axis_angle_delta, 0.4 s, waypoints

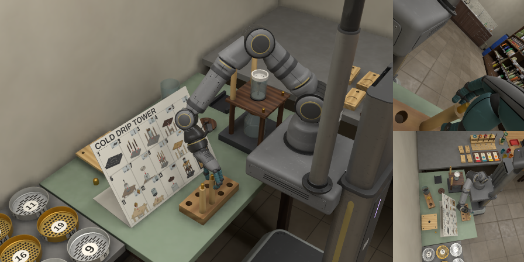R 223 300 126, -5 1 -100, -96 29 5, 34, tips 13 16 105, 20 62 105, 5 62 105. Base. Camera -425 1202 1237, 48 -61 -63, -79 -61 -1

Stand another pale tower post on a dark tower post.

position: 0.0 0.0 0.0; gripper: 1.4; thumb: 0.1 1.0 0.0; index: -0.2 -1.0 0.0; middle: -0.2 -1.0 0.0
base: 0.0 0.0 0.0
